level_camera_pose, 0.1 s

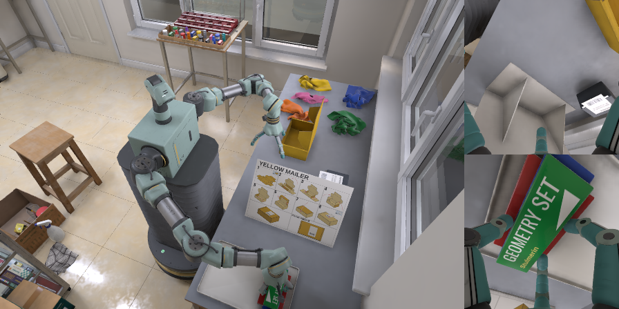R 127 1237 410, 0 100 0, -93 0 37, 72, tips 0 -51 147, 35 21 146, -34 21 146. L 173 1097 1034, 5 99 -14, 62 8 78, 142, tips 0 102 133, 88 -51 134, -88 -51 134. Base. Camera 2036, -2 75 67, 100 3 0
R532809353500600500407500537072t500500500i500500500m500500500 L543774508505599486562508578142t500500500i500500500m500500500 B500500500

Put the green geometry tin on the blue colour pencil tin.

R532809353500600500407500537110t500482500i521511501m478511501
